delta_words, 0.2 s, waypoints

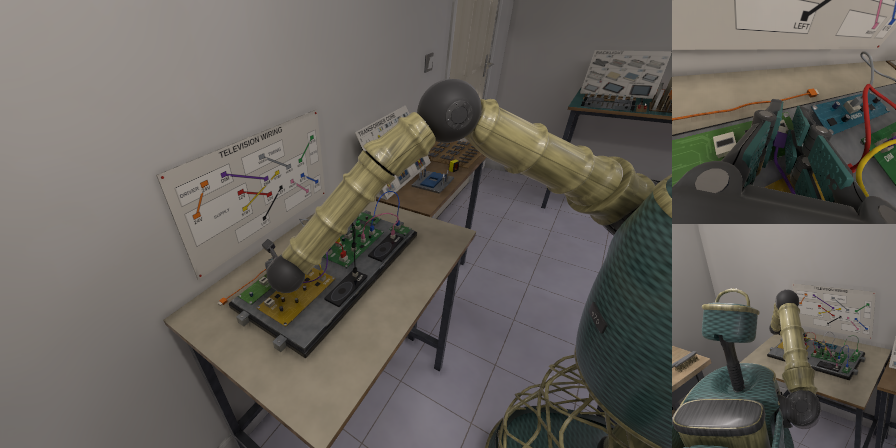R -210 645 768, -26 55 80, 95 -1 32, 15. Base. Camera 718, -4 55 83, 100 7 0

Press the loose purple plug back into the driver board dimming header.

R up 14 away 2 tipnear 6 tipright 2 close 8 B500500500
